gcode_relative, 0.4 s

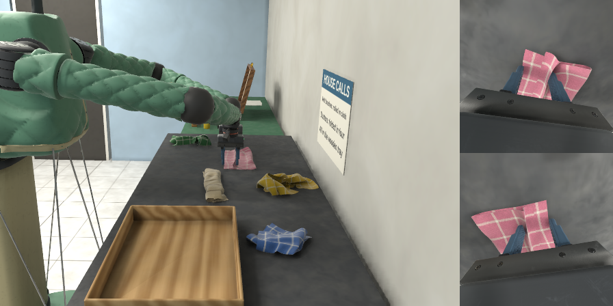R 724 250 868, 0 0 -100, -100 0 0, 50. L 724 442 868, 0 0 -100, 100 0 0, 51. Base. Camera 720 -1458 1431, 0 96 -29, 100 1 2

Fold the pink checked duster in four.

T1 G91 G1 X-2.1 Y-0.3 Z21.3 A-0.1 B0.0 C-0.1 S55.1
T2 G91 G1 X-2.5 Y-0.5 Z22.0 A0.0 B0.0 C0.0 S54.5
